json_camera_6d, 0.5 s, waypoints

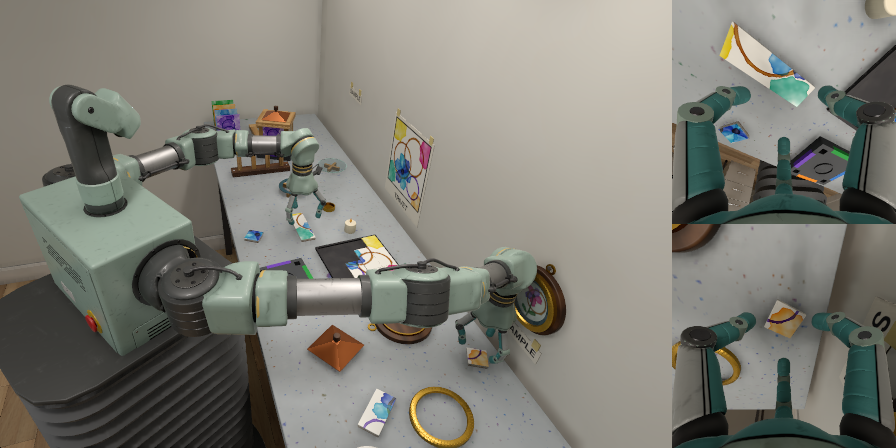R 347 281 1039, -6 81 59, 98 16 -12, 72, tips 0 -44 147, 38 22 147, -38 22 147. L -108 -35 1388, -6 81 59, 100 7 0, 85, tips 0 51 147, 43 -25 146, -44 -25 147. Base. Camera 876, 6 -81 -59
{"right": {"position": [0.347, 0.281, 1.039], "rotation": [0.187, -0.567, 0.802, 0.981, 0.156, -0.119], "gripper": 0.072, "thumb": [0.000, -0.044, 0.147], "index": [0.038, 0.022, 0.147], "middle": [-0.038, 0.022, 0.147]}, "left": {"position": [-0.108, -0.035, 1.388], "rotation": [0.041, -0.586, 0.810, 0.998, 0.069, 0.000], "gripper": 0.085, "thumb": [0.000, 0.051, 0.147], "index": [0.043, -0.025, 0.146], "middle": [-0.044, -0.025, 0.147]}, "base": [0.000, 0.000, 0.000]}

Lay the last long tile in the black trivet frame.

{"right": {"position": [0.347, 0.281, 1.039], "rotation": [0.187, -0.567, 0.802, 0.981, 0.156, -0.119], "gripper": 0.072, "thumb": [0.000, -0.044, 0.147], "index": [0.038, 0.022, 0.147], "middle": [-0.039, 0.022, 0.147]}, "left": {"position": [-0.120, -0.036, 1.419], "rotation": [-0.364, -0.567, 0.739, 0.930, -0.173, 0.325], "gripper": 0.085, "thumb": [0.000, 0.051, 0.147], "index": [0.043, -0.026, 0.146], "middle": [-0.043, -0.025, 0.147]}, "base": [0.000, 0.000, 0.000]}
